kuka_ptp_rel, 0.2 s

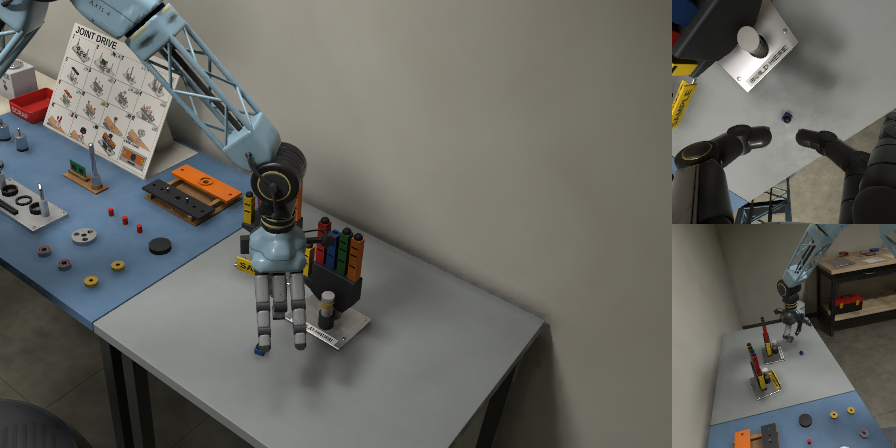R joints 5 34 -16 105 11 42 73, 676 -200 117, 0 -3 -100, -17 -99 3, 29, tips 0 -27 158, 30 125 157, 0 25 160, -30 124 158. Torso joints 455. Base. Camera 399 -1164 1022, 30 76 -58, 94 -32 7

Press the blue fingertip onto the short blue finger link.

PTP_REL {A1 -0.99, A2 2.45, A3 -2.27, A4 2.26, A5 4.22, A6 -3.34, A7 8.85}
GRIP(28.6)
